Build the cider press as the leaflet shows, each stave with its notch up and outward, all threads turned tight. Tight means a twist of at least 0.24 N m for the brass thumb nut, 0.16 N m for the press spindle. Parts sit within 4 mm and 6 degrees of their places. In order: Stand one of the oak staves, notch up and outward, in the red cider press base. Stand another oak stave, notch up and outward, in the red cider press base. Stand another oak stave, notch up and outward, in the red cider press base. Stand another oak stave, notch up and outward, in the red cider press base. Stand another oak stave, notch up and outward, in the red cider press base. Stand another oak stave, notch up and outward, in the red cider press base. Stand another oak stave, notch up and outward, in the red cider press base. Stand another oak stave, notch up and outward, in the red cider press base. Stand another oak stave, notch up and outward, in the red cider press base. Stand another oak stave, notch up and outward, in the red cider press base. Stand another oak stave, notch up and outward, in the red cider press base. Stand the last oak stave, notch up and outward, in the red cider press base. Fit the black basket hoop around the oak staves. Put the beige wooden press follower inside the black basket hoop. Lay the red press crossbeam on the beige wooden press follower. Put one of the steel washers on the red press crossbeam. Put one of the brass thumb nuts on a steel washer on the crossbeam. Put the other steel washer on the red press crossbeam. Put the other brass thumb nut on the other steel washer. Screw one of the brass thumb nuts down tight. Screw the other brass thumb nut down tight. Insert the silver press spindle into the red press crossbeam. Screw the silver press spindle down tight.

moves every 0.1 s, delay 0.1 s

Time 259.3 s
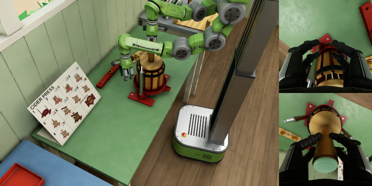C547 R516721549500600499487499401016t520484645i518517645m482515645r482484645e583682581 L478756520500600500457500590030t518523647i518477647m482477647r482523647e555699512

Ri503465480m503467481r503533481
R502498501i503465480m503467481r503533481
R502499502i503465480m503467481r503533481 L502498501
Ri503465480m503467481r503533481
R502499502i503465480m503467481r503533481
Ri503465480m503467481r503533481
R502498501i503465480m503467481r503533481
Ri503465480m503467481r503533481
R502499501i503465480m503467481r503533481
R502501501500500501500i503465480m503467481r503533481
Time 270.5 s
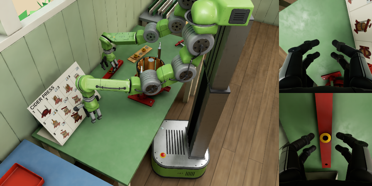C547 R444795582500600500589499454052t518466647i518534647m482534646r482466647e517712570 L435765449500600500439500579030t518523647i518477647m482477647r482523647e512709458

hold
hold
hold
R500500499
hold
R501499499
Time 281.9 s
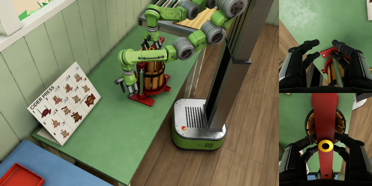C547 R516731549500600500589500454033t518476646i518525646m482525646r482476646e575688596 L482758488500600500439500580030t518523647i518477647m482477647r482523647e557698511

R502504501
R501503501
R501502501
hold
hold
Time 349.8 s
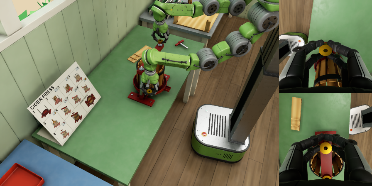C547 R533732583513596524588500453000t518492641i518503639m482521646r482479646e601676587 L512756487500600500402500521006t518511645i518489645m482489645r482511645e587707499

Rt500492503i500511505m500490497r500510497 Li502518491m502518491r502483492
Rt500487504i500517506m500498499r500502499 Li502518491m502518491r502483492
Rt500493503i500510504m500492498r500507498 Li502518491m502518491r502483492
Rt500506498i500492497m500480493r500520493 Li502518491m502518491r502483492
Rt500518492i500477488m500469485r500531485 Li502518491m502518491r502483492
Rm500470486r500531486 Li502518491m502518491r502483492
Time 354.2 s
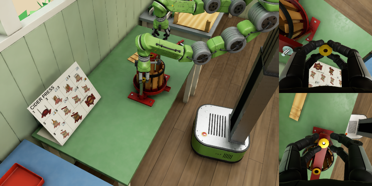C547 R533727582510598519599493486024t518478645i518518644m482518644r482482644e602673588 L503739495499600499511499401006t518511645i518489645m482489645r482511645e578698503

R501501499491454497500e504505505 L498488518501453500500i502518491m502519491r502483492e494493504
R501501498491454498500 L499489519501453501500i502518491m502519491r502483492
R501501498492454499500 L499491521500453501500i502518491m502519491r502483492
R501501499492454500500 L499491522500452500500i502518491m502519491r502483492
R501502499493456500500e502507505 L501492524501452500500i502518491m502519491r502483492e496494506
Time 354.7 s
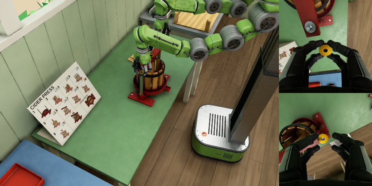C547 R532728581504600508575492566033t518475647i518524646m482524646r482476646e606675591 L501734505499600499584500445006t518511645i518489645m482489645r482511645e575696507

R500501499494463501500 L502493524500454501500i502518491m502518491r502483492e498496511
R501500499496474501500 L503495524500459500500i502518491m502518491r502483492
R501499500498486501500 L502496519500467500500i502518491m502518491r502483492
R502500500499494501500 L502496514500476501500i502518491m502519491r502483492
L503497509500484501500i502518491m502519491r502483492
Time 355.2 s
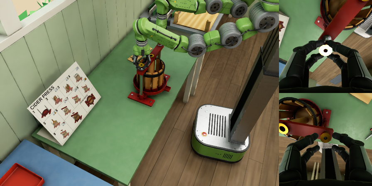C547 R532729580500600500526500597033t518475647i518525646m482525646r482476646e607676593 L500731517500600499598500520006t518511645i518489645m482489645r482511645e574694513

R502499501 L503498506500490500500i502518491m502519491r502483492
L503498504500494500500i502518491m502519491r502483492
Li502518491m502519491r502483492
Li502518491m501519491r502483492
Li501518491m501519491r502483492
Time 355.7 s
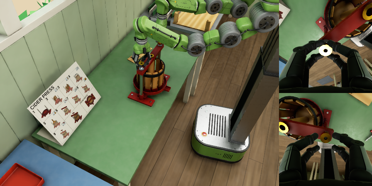C547 R532729580500600500524500597033t518475647i518525646m482525646r482476646e608677593 L500731520500600499593501538006t518511645i518489645m482489645r482511645e574694515

Li501518491m501519491r502483492
Li501518491m501518491r502483492
Li501518491m501518491r501483492
L503497500i501518491m501519491r501483492
Li501518491m501519491r501483492
L503498500i501518491m501519491r501483492
Li501518491m501519491r501483492
Li501518491m501519491r501483492
Li501518491m501519491r501483492
L503499501i501518491m501519491r501483492
L503500501501500500500i501518491m501519491r501483492
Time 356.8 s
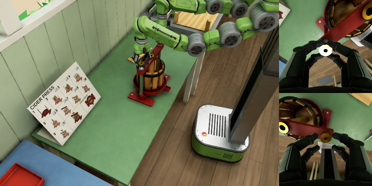C547 R532729580500600500525500597033t518475647i518525646m482525646r482476646e608677593 L501731519500600499593501538006t518511645i518489645m482489645r482511645e574694514

L504501501i501518491m501519491r501483492
L503502501i501518491m501519491r501483492
L503503501i501518491m501519491r501483492
L503504501i501518491m501519491r501483492
L503504501i501518491m501519491r501483492
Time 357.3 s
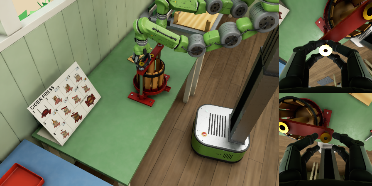C547 R532729580500600500525500597033t518475647i518525646m482525646r482476646e608677593 L501733520500600500593500538006t518511645i518489645m482489645r482511645e574695514

L503502501i501518491m501519491r501483492
Li501518491m501519491r501483492
Li501518491m501519491r501483492
Li501518491m501519491r501483492
Li501518491m501519491r501483492
L502498500i501518491m501519491r501483492
R502501501 L502500500i501518491m501519491r501483492
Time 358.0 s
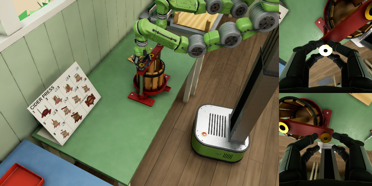C547 R532729580500600500525500597033t518475647i518525646m482525646r482476646e608677593 L501735520500600500593500538006t518511645i518489645m482489645r482511645e575696514

R502503501 L502502501i501518491m501519491r501483492
R502507501 L503504501i501518491m501519491r501483492
R501511501t500503500i500498500m500498500r500502500 L503503500i501518491m501519491r501483492
R502513501t500509500i500492500m500492500r500508500 L502502500i501518491m501519491r501483492
R502512501t500504500i500497500m500497500r500502500 Li501519491m501519491r501484493
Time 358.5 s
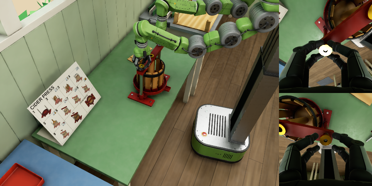C547 R531733580500600500525500597031t518477647i518524646m482524646r482477646e608679593 L501736520500600500593500538006t518511645i518489645m482489645r482511645e575697514

R502508501t500509497i500487496m500487496r500513496 L503499501t500487494i501519491m501519490r501482492
R501504501t500503500i500499500m500498500r500501500 Li501520490m501520490r501482491
R502502501t500504500i500497501m500497501r500503501 Li501520490m501520490r501482491
Ri500504502m500499502r500496502 Lt499487494i501520490m501520490r501482491
R502499501t500503499i500496499m500496499r500504499 Li501520490m501520490r501482491
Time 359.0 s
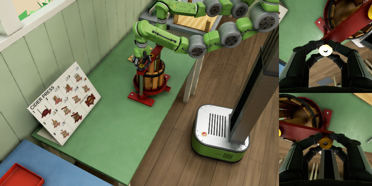C547 R532737580500600500525500597016t518485646i518517646m482516646r482484646e608681593 L501736520500600500593500538006t519511645i518489645m482490645r482511645e575697514

Rt500513495i500481492m500482492r500519492 Li501519491m501520490r501482492
R502499501500503500500t500521489i500469484m500471484r500531484 L503499501500503500500i501519491m501519491r501482492
R502499501500516500500m500474486r500527486 L503499501500517500500i501519491m501519491r501483492
R501498500500531500500t499518491i500473486r500523488 L503500501500534500500t499488494i501519491m501519491r501482492
R501498500500542500500t499515493i500477489m500481490r500520490 L503500501500547499500i501518491m501518491r502483492
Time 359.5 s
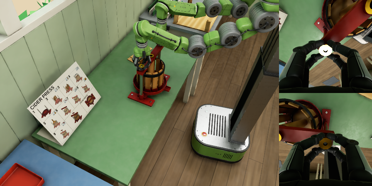C547 R532737580500600500540500592003t520492644i518511644m482507643r482492643e608682593 L501736520500600500598500521006t519511645i518489645m482490645r482511645e575697514

R501498501500549500500t499514494i500478490m500482491r500519491 L503499501500554499500i502518491m502518491r502483492
R502498501500551500500t499513494 L503499501500556500500t499489495i502518491m502518491r502483492
R502498501500551500500t498511495i500481492m500484493r500516493 L503500501500557500500i502519491m502519491r502483492
R502498501500552500500t498507497i500486495m500489496r500511496 L503500501500557500500t499488495i502520491m502519491r502482492
R502498501500552500500t498504498i500490496m500493497r500507497 L503499501500557500500i502520491m502519491r502482492
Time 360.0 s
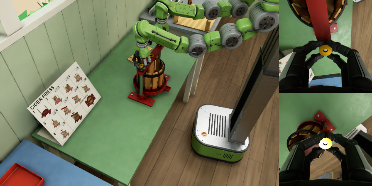C547 R532737580500600500597500525003t520492645i518511645m482507644r482492644e607686593 L501737520500600500570500429006t519511645i518489645m482490645r482511645e575696514

R502499501500551500500t499502499i500493498m500496499r500505499 L503499501500556500500i502519491m502519491r502483492
R502499501500551500500t499501499i500495498m500498499r500503499 L503500501500556500500t499489495i502518492m502518492r502484493
R502499501500551500500t499500500i500497499m500499500r500502500 L503500501500557500500t499490495i502516492m502516492r502485493
R502500501500551500500t499500500i500498499m500501500r500501500 L503500501500557500500t499491495i502515493m502514493r502487494
R502500502500552500500t499500500r500500501 L503500501500557500500t499491496i502514494m502514494r502487495
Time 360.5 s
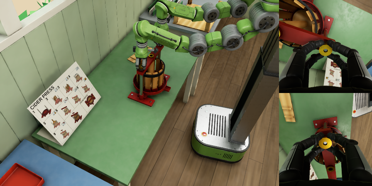C547 R532737580500600500576500435006t520489646i518512646m482509645r482490645e607690593 L501737520500600500473500404006t519511645i518489645m482490645r482511645e576694514

R502500501500552500500t499499500i500499500m500502500r500499500 L503500501500557500500i502515494m502514494r502486494
R502500501500551500500m500502501 L503499500499557500500t499486494i502520490m502519491r502480491
R502500501500551499500r500499500 L503500500499557500500t499486493i502521489m502520490r502479490
R502500501499552499500i500499500r500499501 L503500500500557500500i502520490m502519490r502480490
R503500501500552500500i500499500 L503500500500557500500t499487494i502519491m502518491r502481491
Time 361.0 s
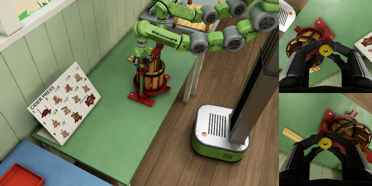C547 R531737580500600500491500400008t519488646i518512646m482510646r482489645e605694593 L501737520500600500403500476006t519511645i518490645m482490645r482512645e577692514

R503500501500551500500i500501500 L502500500500556500500i502518491m502517492r502482492
R503500501500551500500 L502499501500556500500i502518491m502517492r502481491
R503500501500551500500t499499501 L502499501500557500500i502518492m502517492r502482492
R503500500500551500500i500499500m500501500r500498501 L502500501500557500500t498488495i502518492m502517492r502482492
R502500500500552500500 L502500501500557500500i502518492m502517492r502482492
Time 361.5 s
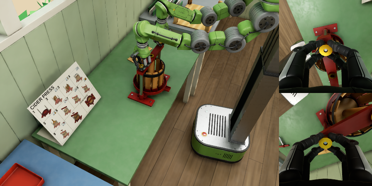C547 R531737580500600500413500450009t519488646i518513646m482511646r482489646e605697593 L501737520500600500431500572006t519511645i518489645m482490645r482512645e577689514

R502500500499552500500 L502500501500557500500i502517491m502516492r502482492
R502500500500551500500 L502500501500557500500t499489495i502517492m502516493r502484493
R503500500500550500500e498499499 L503500501500556500500t499492496i502512494m502512495r502488495e496512500
R503500500500546500500t500498500i500502500m500503501r500497501 L503500501500550500500t500497499i501505499m501504499r501496499
R502500500500538500500t500494500i500505500m500506501r500493501 L502500501500542500500t500501500i500500501m500500499r500501500
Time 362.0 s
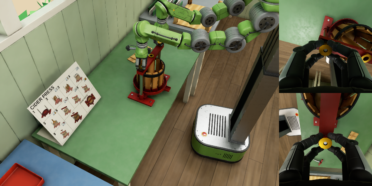C547 R532737580500600500409500541010t519487647i518513646m482512646r482489646e604698592 L501737520500600500527500596007t519511645i518488645m482490645r482511645e577687514

R502500501500523501500t500492500i500508501m500509501r500491501 L502500501500526500500t500502500i500499500m500499500r500501500
R502499501m500508500r500491500 Lt500502500m500499500r500502500
Ri500506500 Lt500503500i500499499m500498500r500502500
Ri500502500m500502500r500498500 Lt499506500i500495499m500494500r500505500
Lt499507501i500493501m500492501r500507501
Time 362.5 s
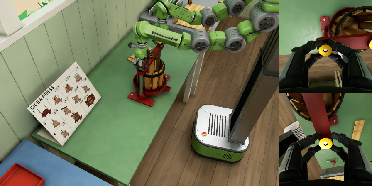C547 R532737580500600500424500565026t519479647i518521647m482521646r482479646e604699592 L501737520500600500556500583013t519515645i518485646m482487645r482514645e577688514

R502499501500499500500 L502498501500499500500i500493501m500492501
R502499501500486500500 L502498500500486500500t500502501i500496501m500496501
R502498501500468500500 L502498500500469500500
R502498501500454500500 L502498500500455500500
R502499501500446500500 L502498501500447500500
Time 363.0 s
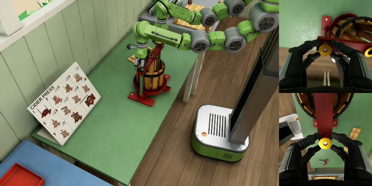C547 R531737580500600500407500538026t519479647i518521647m482521647r482479647e604698592 L501737520500600500528499596026t518521646i518479646m482479646r482521646e577688514

R503500501500443500500 L502499501500444500500
R502499501500442500500 L502499501500444500500
R502499501500442500500 L502499501499444500500
R502498500500442500500 L502498501499443500500
R502499501500442500500 L502499501500443500500
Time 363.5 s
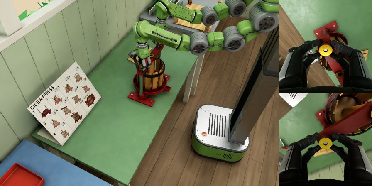C547 R532737580500600500422500438026t519479647i518521647m482521647r482479647e605696593 L501737520500600500432500573026t518520646i518479646m482479646r482521646e576692514

R502499501500442500500 L502499500500444500500
R502500501500443500500 L502498500500444500500
R502499500500442500500 L502498501500443500500
R502499501500442500500 L502499501499443500500
R502499501500442500500 L502498501499444500500
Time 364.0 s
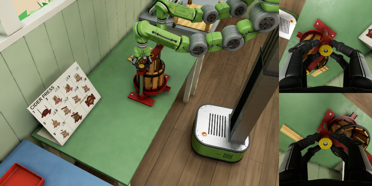C547 R532737580500600500518500402026t519479647i518521647m482521647r482479647e606693593 L501737520500600500403500476026t518520646i518479646m482479646r482521646e576694514

R502499501500443500500 L502499501500444500500
R502499501500442500500 L502498501500443500500
R502499501500442500500 L502498500500443500500
R502499500500442500500 L502498500500444500500
R502499501500442501500 L502498500500444500500
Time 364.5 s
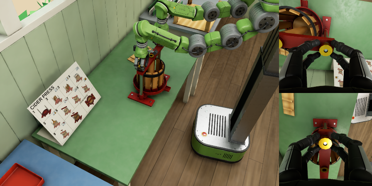C547 R532737580501600500595499469026t519479647i518521647m482521647r482479647e607689593 L501737520500600500473500404026t518520646i518479646m482479646r482521646e575696514

R502499501500442501500 L502499501500443500500
R501499501500442500500 L502498501500443501500
R502499500500443500500 L503499501500444500500
R502499501500443500500 L502499500500444500500
R502499501500442500500 L502498500500444500500
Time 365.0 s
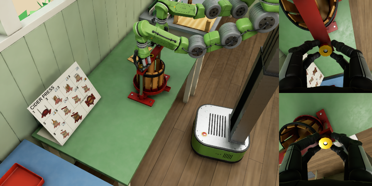C547 R532737580500600500572500569026t519479647i518521647m482521647r482479647e607684593 L501737520500600500570500428026t518520646i518479646m482479646r482521646e575697514

R501499501500442500500 L502498500500443500500
R502499501499442500500t500502500i500498500m500498500r500502500e499494501 L503498501500443500500t500499500i500501500m500501500r500499500e498497500
R502499501499447500500t500505500i500495500m500495500r500505500 L503498501500448500500t500495500i500504500m500504500r500496500
R502499501500454500500i500495500m500495500r500505500 L503498501500455501500
R502500501500471500500t500505500i500495500m500495500r500505500 L502498500500471501500t500495500i500504500m500504500r500495500
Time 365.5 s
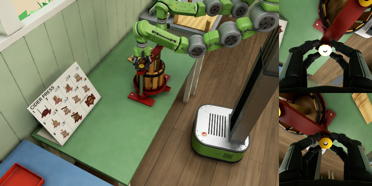C547 R532737580500600500478500598020t519482647i518519647m482519647r482482647e608680593 L501737520500600500598499521021t518518646i518481646m482481646r482519646e575697514

R501499501500488501500t500503499i500496499m500496499r500504499 L502498500500489500500t500497500i500504500m500504500r500495500
R502499501t499512495i500483493m500483493r500517493 Lt501500500i500502500m500501500r500499500
Rt499518491i500474487m500474487r500526487 L502499501t500494498i500509497m500509497r500491497
Rt500515493i500479490m500479490r500520490 Lt500486494i500520491m500520491r500481491
R502498500500502500500t500513494i500482492m500482492r500515493 L503498501500501500500t500486494
